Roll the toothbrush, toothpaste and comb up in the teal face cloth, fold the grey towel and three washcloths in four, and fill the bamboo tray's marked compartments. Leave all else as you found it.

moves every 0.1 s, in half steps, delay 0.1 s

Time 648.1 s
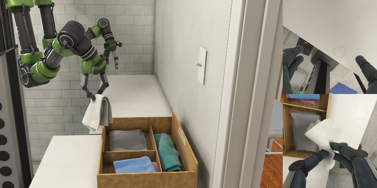C519 R458588500500600501405500469000t500491644i512507646m488507645e389580544 L455601682500600500559500419110t500564645i512437646m488437647e372582668

R485514386499524499500t500527483
R486516393499522499500
R486518396499520499500
R487522402499516501500
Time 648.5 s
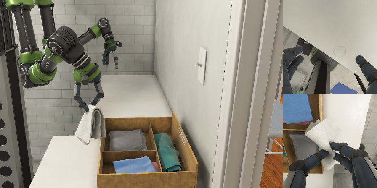C519 R456592478500600501401500484000t500491644i512507646m488507645e392578535 L455600682500600500559500419110t500564645i512437646m488437647e372582668

R487524407499514501500
R489528417497512500500
R491532430499510499500
R493538445
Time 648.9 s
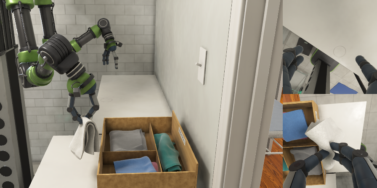C519 R454597463500600501400500491000t500491644i512507646m488507645e394575528 L455600682500600500559500419110t500564645i512437646m488437647e372582668

R497538462
R498528479
R498514490
hold
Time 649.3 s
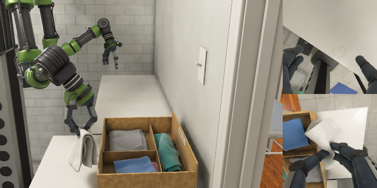C519 R454602458500600501400500492000t500491644i512507646m488507645e394575526 L455600682500600500559500419110t500564645i512437646m488437647e372582668

hold
hold
hold
hold
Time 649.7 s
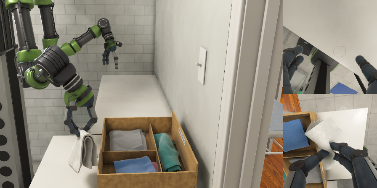C519 R454602458500600501400500492000t500491644i512507646m488507645e394575526 L455600682500600500559500419110t500564645i512437646m488437647e372582668

R499498504
hold
hold
hold
hold
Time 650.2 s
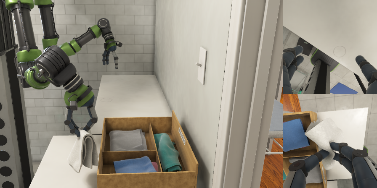C519 R454603458500600501400500492000t500491643i512508646m488507645e394575526 L455600682500600500559500419110t500564645i512437646m488437647e372582668

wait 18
R507508504
R519516506497502500500
R533520508
R544516508
R556512507
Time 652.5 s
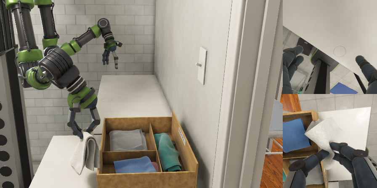C519 R457605459500600500400500493000t500491643i512508646m488507645e395575527 L455600682500600500559500419110t500564645i512437646m488437647e372582668

R563512505
R567516507
R570522507
R570528507499504499500
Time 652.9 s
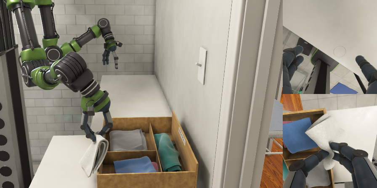C519 R468608459499600500400499493000t500491643i512508646m488507645e400573525 L455600682500600500559500419110t500564645i512437646m488437647e372582668

R570534507
R570536507500506497500
R568540508
R564542507499504499500
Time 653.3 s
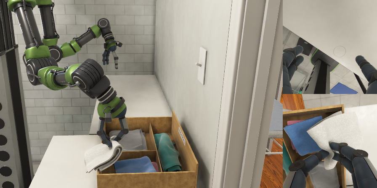C519 R480614460499600500400499495000t500491643i512508646m488507645e406570523 L455600682500600500559500419110t500564645i512437646m488437647e372582668

R560544506500504500500
R554546506499504499500
R548546506500504497500
R541546505499504489500
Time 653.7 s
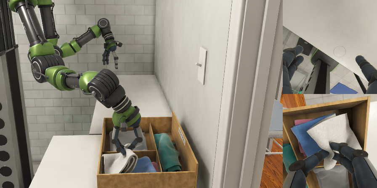C519 R491622461499600500400499497000t500491643i512508646m488507645e412567521 L455600682500600500559500419110t500564645i512437646m488437647e371582668

R534542504499502483500
R527534503499502477500
R521522503499500477500
R511512502
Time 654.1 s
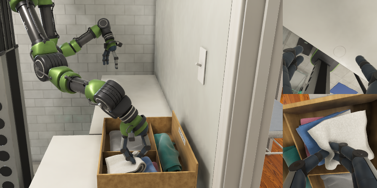C519 R499630462508600500400508498000t500491643i512508646m488507645e414566521 L455600682500600500559500419110t500564645i512437646m488437647e371582668

R504504501500500492500
hold
hold
hold
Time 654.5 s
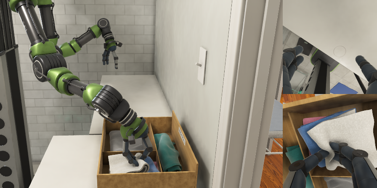C519 R500631462513599500401513498000t500491643i512508646m488507645e413566521 L455600682500600500559500419110t500564645i512437646m488437647e371582668

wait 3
Rt500519489i500485492m500487493
Rt500501498i500501498m500502499
Rt500486501i500514500m500515501
Rt500484502i500516501m500517502
Rt500484502i500515501m500517502
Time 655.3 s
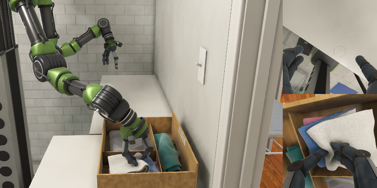C519 R500631462513599500401513498007t500487643i512512645m488511645e413566521 L455600682500600500559500419110t500564645i512437646m488437647e371582668

R497498503t500493501i500512501m500512501
Rt500498501i500508501m500508501
Rt500501500m500505500
hold
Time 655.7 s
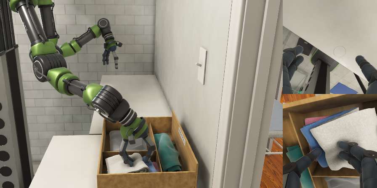C519 R500631462514599500401514498036t500473646i512527646m488527647e413566521 L455600682500600500559500419110t500564645i512437646m488437647e371582668

Ri500501501m500501500
Rt500501500
Ri500499500m500499500
Ri500499500m500498500
Ri500498500m500497501
Ri500498500
Ri500498500m500497500
R499498501501500496500i500498500m500497500
R500498500501500490500i500498500
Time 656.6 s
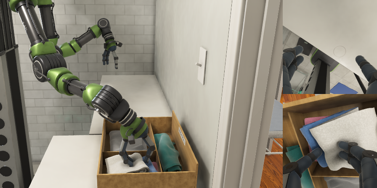C519 R500631462513599500401513498034t500475645i512526647m488526647e413566521 L455600682500600500559500419110t500564645i512437646m488437647e371582668

R501498501502500483500i500498500m500498500
R506496503500500476500i500498500
R514492502501500472500
R527486503500500470500m500499499
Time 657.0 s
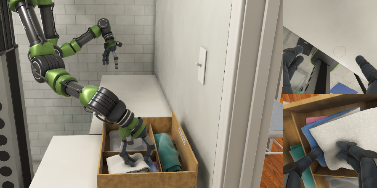C519 R501631462521598501402521498032t500475646i512524647m488524647e411568522 L455600682500600500559500419110t500564645i512437646m488437647e371582668

R536474503500500476500
R534458504
R524438503500498500500i500499499
R506426503499498513500
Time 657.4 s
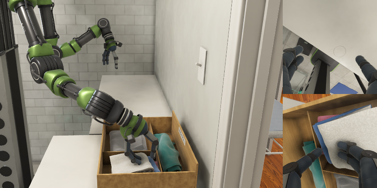C519 R506627462535594501406535498031t500475646i512524647m488523646e410568522 L455600682500600500559500419110t500564645i512437646m488437647e372582668

R487422502500498524500i500501500m500501500
R470426503500496530500
R458436502499496531500
R449446502499496528500
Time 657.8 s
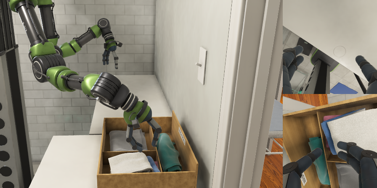C519 R506615463525597501403525496031t500475646i512524646m488524646e413567521 L455600682500600500559500419110t500564645i512437646m488437647e371582668

R445456504500496524500
R442464507498496520500
R442472507499498516500
R444480508499498513500
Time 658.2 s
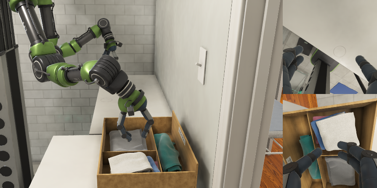C519 R497607463510599501401510494032t500475646i512524647m488524646e412567521 L455600682500600500559500419110t500564645i512437646m488437647e371582668

R456484506500498508500
R472492504500498506500
R487496502
hold
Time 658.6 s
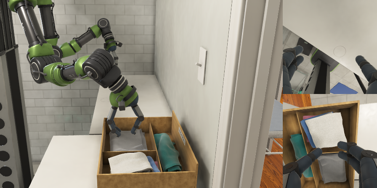C519 R489604464504600500400504493032t500475646i512524647m488524646e410568522 L455600682500600500559500419110t500564645i512437646m488437647e371582668

hold
R477488495500500503500t500496500i500503500m500503500
R453476490t500488500i500512500m500512500
R427466482499500504500t500480500i500520500m500520500
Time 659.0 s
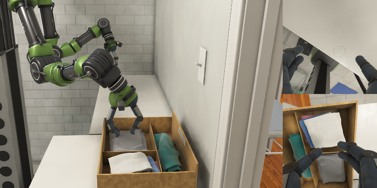C519 R488604464503600500400503492033t500474646i512525647m488524646e410568522 L455600682500600500559500419110t500564645i512437646m488437647e372582668

R411464479500500506500t500476500i500525500m500525500
R400464477t500474500i500527500m500527500
R393466475t500480500i500521500m500521500
R393468475
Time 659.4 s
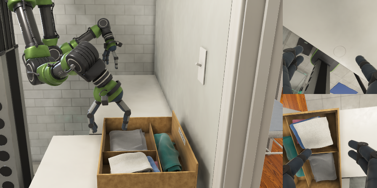C519 R474599460501600500400501493085t500448646i512551647m488550647e404570522 L455600682500600500559500419110t500564645i512437646m488437647e371582668

R397472477i500505499
R407480480
R420484484
R446490491
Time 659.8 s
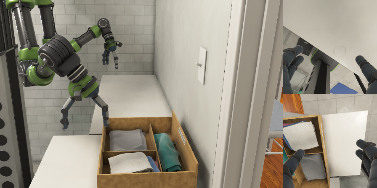C519 R457594455501600500400501493109t500437646i512563647m488563647e397572521 L455600682500600500559500419110t500564645i512437646m488437647e372582668

hold
hold
hold
hold
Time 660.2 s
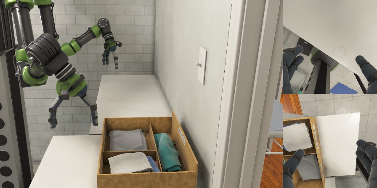C519 R450593454501600501400501493109t500437646i512563647m488563647e395573521 L455600682500600500559500419110t500564645i512437646m488437647e372582668

R520504505t500507500i500491500m500492500
R544510508500498497500t500511500i500488500m500489500
R570518509500498494500t500510500i500488500m500489500
R584526512500496492500t500510499i500488500m500489500
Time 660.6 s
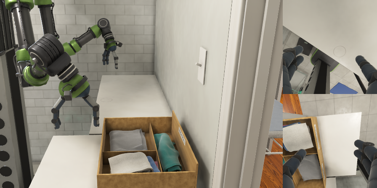C519 R454594454501600501400501492097t500442646i512556647m488556647e396572521 L455600682500600500559500419110t500564645i512437646m488437647e372582668

R597532512499496489500t500510500i500488500m500489500
R604536513499496486500t500511500i500488500m500489500
R608540515501496482500t500511500i500495500m500489500
R608546515500494479500t500504500i500495500m500495500
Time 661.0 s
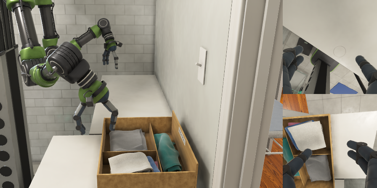C519 R470599456506600501401506490070t500455646i512542646m488543647e401571521 L455600682500600500559500419110t500564645i512437646m488437647e372582668

R607550513500494476500t500505500i500496500m500496500
R603554512502492474500t500506499i500494499m500495499
R594556512503492473500t500502500i500498500m500498500
R585554510503492473500
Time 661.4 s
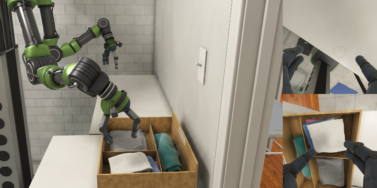C519 R489608458518598503403518487056t500463646i512536646m488536647e407569520 L455600682500600500559500419110t500564645i512437646m488437647e372582668

R571552511503494476500t500499500
R557546509502494477500
R534530507501496484500
hold
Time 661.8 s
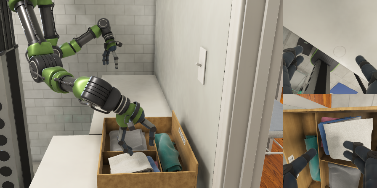C519 R503617460531595506407531483056t500463645i512536646m488536647e411566518 L455600682500600500559500419110t500564645i512437646m488437647e371582668

hold
hold
hold
R499502501
R500508500
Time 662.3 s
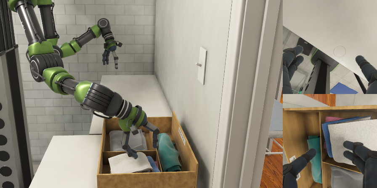C519 R505619460534594506408535482056t500463645i512536646m488536647e411566517 L455600682500600500559500419110t500564645i512437646m488437647e371582668

R500512500501498499500
R501516499
R503518500
R504518501
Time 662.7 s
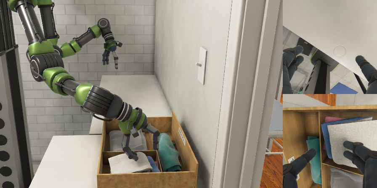C519 R505621460535594507408535481056t500463645i512536646m488536647e412565517 L455600682500600500559500419110t500564645i512437646m488437647e371582668

R504518501500500500500
R504518501
R506516503
R507514504
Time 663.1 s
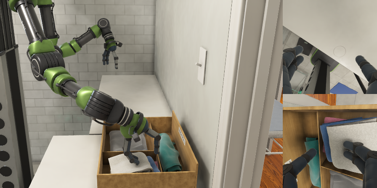C519 R506625460535594507408535482056t500463645i512536646m488536647e413564515 L455600682500600500559500419110t500564645i512437646m488437647e371582668

R512508505
R514502505
R514498505
R514496505
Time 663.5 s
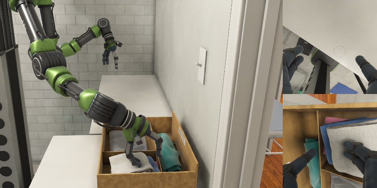C519 R508627460534594507408535482056t500463645i512536646m488536647e415562515 L455600682500600500559500419110t500564645i512437646m488437647e371582668

hold
hold
R500498503
hold
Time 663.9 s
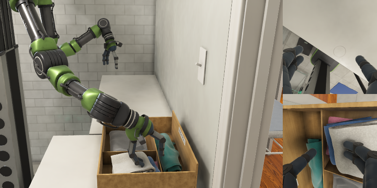C519 R510627461534594507408535482056t500463645i512536646m488536647e416561514 L455600682500600500559500419110t500564645i512437646m488437647e371582668

hold
R503496503m500499499
R509496502
R516496503499500501500
R519496503
R517496502
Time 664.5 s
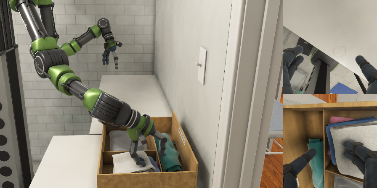C519 R512627461534594507408535481056t500463645i512536646m488536646e418560514 L455600682500600500559500419110t500564645i512437646m488437647e371582668

R514496502
R509496502m500500501
hold
R500496503
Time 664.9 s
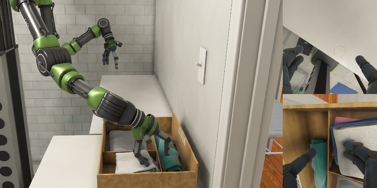C519 R515627461534594507408534481056t500463645i512536646m488536646e420558513 L455600682500600500559500419110t500564645i512437646m488437647e371582668

hold
Rm500499500
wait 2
R496476502t500491500i500509500m500508500
R492452500500502500500t500483500i500517500m500519499
R479432500499502504500t500476500i500524500m500529498
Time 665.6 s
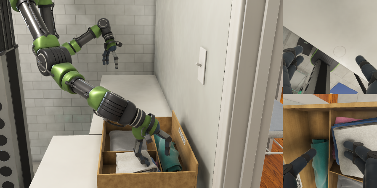C519 R515626461534594507408534481059t500461645i512538647m488538647e420558513 L455600682500600500559500419110t500564645i512437646m488437647e371582668

R462424498499504510500t500481500i500520500m500520499
R442424496497504516500m500510500
R426426495497506519500
R409432493497506521500
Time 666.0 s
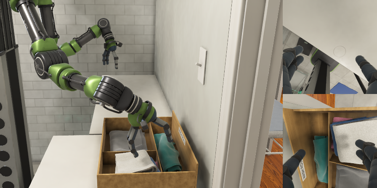C519 R510614460530595505406530483108t500438646i512562647m488564646e416563516 L455600682500600500559500419110t500564645i512437646m488437647e371582668

R399436492498508523500t500499500m500499500
R390442490497508524500
R383448489498508523500
R381456489498508520500
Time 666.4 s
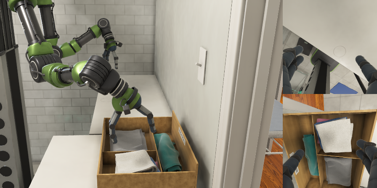C519 R494603459518598502403518486110t500436646i512563647m488563647e410567518 L455600682500600500559500419110t500564645i512437646m488437647e371582668

R381462489499508518500
R383470491499506516500
R388474490499504513500
R395478491501504511500
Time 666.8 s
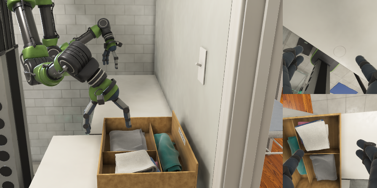C519 R474597456508600500401508491110t500436646i512563647m488563647e403570520 L455600682500600500559500419110t500564645i512437646m488437647e372582668

R402482492499502510500
R412488493500502508500
R425490494
R452494497
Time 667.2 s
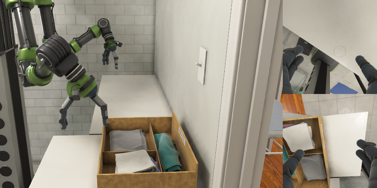C519 R455593454502600500400502493110t500436646i512563647m488563647e396573522 L455600682500600500559500419110t500564645i512437646m488437647e372582668

R474496498500500503500
hold
hold
hold
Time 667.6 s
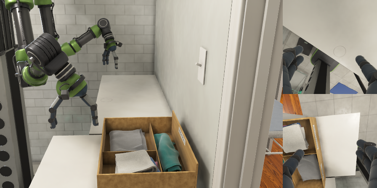C519 R450593454501600500400501493110t500436646i512563647m488563647e395573522 L455600682500600500559500419110t500564645i512437646m488437647e372582668

hold
hold
hold
hold
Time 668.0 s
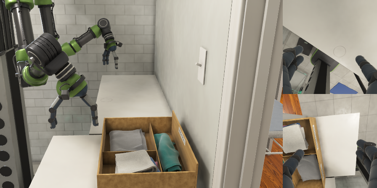C519 R450593454500600500400500493110t500436646i512563647m488563647e395573521 L455600682500600500559500419110t500564645i512437646m488437647e372582668

hold
hold
hold
hold
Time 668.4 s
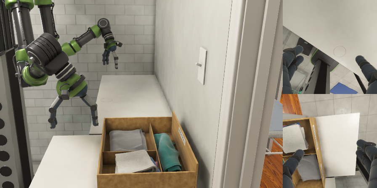C519 R450593454500600500400500493110t500436646i512563647m488563647e395573521 L455600682500600500559500419110t500564645i512437646m488437647e372582668

done
